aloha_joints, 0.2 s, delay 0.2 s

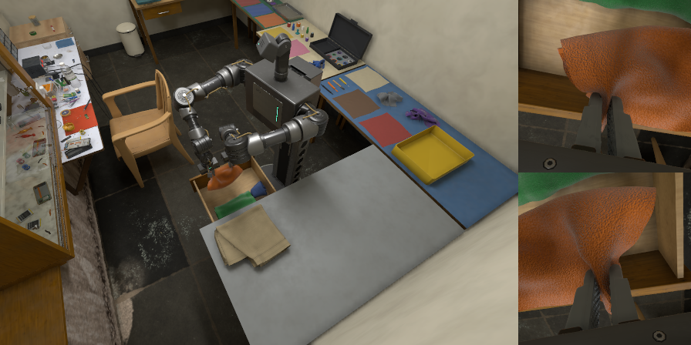R joints 93 4 -122 91 -60 7 -82, 485 -71 825, -8 -3 -100, 98 -20 -7, 11. L joints 91 -13 -116 107 -64 -11 106, 356 -53 826, 6 -5 -100, 98 -20 7, 8. Torso joints 739. Base. Camera 815 719 2038, -37 -42 -83, -76 65 1
[1.580, -0.224, -2.028, 1.859, -1.108, -0.195, 1.849, 0.07, 1.627, 0.066, -2.124, 1.584, -1.051, 0.126, -1.430, 0.10, 0.739, 0.000, 0.000, 0.000]

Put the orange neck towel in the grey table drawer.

[1.443, -0.214, -2.096, 1.751, -1.036, -0.288, 1.727, 0.05, 1.521, 0.023, -2.187, 1.464, -1.019, 0.085, -1.480, 0.07, 0.738, 0.000, 0.000, 0.000]
